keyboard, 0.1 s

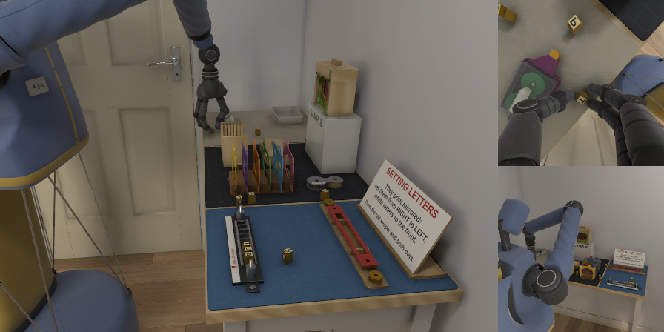R -137 448 1367, 1 100 0, -77 1 -64, 22, tips 0 -23 176, 15 21 178, -15 22 178. Base. Camera 481, 0 41 91, 100 0 0

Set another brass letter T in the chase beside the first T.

> f1 x1
